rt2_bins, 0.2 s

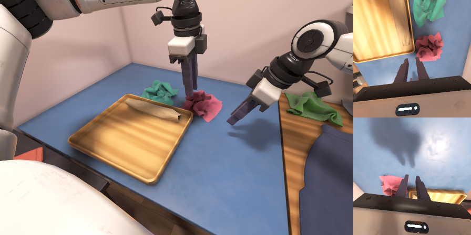R 534 73 84, 8 35 -93, -100 6 -6, 26. L 515 222 151, 14 -7 -99, 98 12 13, 25. Base. Head 32 42. Camera 141 44 397, 63 39 -67, 53 -85 0

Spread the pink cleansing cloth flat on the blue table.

0 141 151 119 132 133 115 204 128 128 128 128 128 128 204 128 128 128 128 128
